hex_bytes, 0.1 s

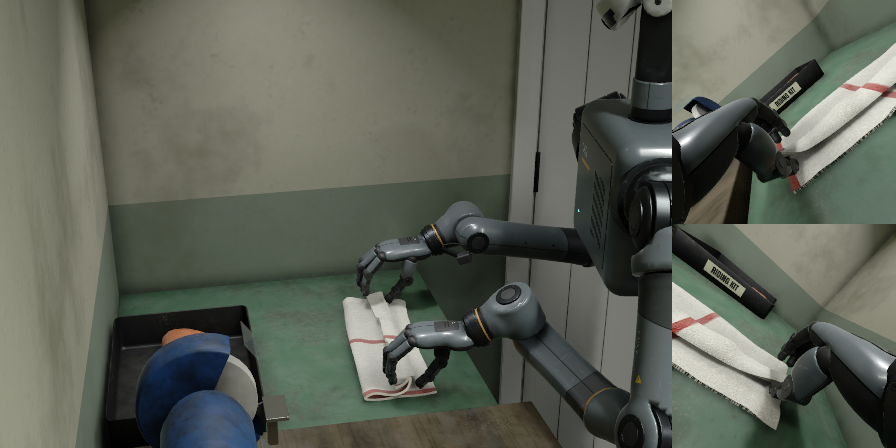R 67 842 1698, -43 90 -5, -90 -43 -10, 36, tips 17 21 124, 26 73 125, 6 73 125, -15 73 121. L 104 849 1396, -42 91 1, 91 42 -3, 36, tips 17 -20 123, 26 -73 125, 6 -73 125, -15 -73 121. Base. Camera 1732, -1 38 93, 100 2 0

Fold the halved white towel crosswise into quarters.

8017F37FB81C802801A0880080080080080080080080080080080080080080E7FC7C78027FFA18800800800800800800800800800800800800800800800
